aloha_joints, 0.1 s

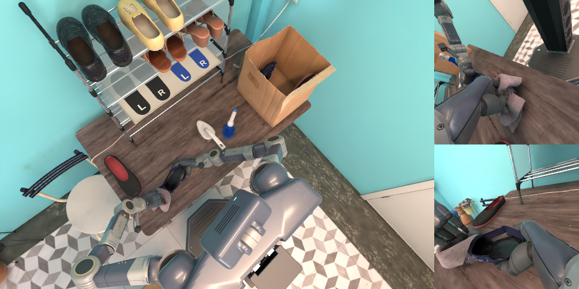R joints 67 44 -128 83 -27 9 129, 411 -21 36, -12 81 -58, 99 16 1, 49, tips 17 15 125, 20 79 126, 4 79 126, -12 78 122, -28 72 110. L joints 47 82 -132 89 -53 37 74, 387 158 50, 19 0 -98, 44 89 8, 0, tips 23 -70 111, 19 -83 126, 5 -35 119, -12 -60 122, -27 -63 109. Torso joints 619. Base. Camera 120 69 1467, 18 -24 -95, -69 -72 5
[0.815, 1.431, -2.296, 1.556, -0.925, 0.638, 1.286, 0.00, 0.023, -0.070, 0.111, 0.019, -0.083, 0.126, 0.005, -0.035, 0.119, -0.012, -0.060, 0.122, -0.027, -0.063, 0.109, 1.167, 0.776, -2.226, 1.447, -0.472, 0.156, 2.252, 0.52, 0.017, 0.015, 0.125, 0.020, 0.079, 0.126, 0.004, 0.079, 0.126, -0.012, 0.078, 0.122, -0.028, 0.072, 0.110, 0.619, 0.000, 0.000, 0.000]

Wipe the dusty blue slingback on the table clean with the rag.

[0.764, 1.470, -2.350, 1.632, -1.015, 0.515, 1.317, 0.00, 0.021, -0.079, 0.104, 0.020, -0.068, 0.125, 0.005, -0.035, 0.119, -0.012, -0.061, 0.122, -0.027, -0.063, 0.110, 1.169, 0.772, -2.226, 1.445, -0.468, 0.164, 2.256, 0.36, 0.020, 0.067, 0.104, 0.020, 0.049, 0.118, 0.004, 0.063, 0.121, -0.012, 0.072, 0.121, -0.027, 0.070, 0.109, 0.619, 0.000, 0.000, 0.000]
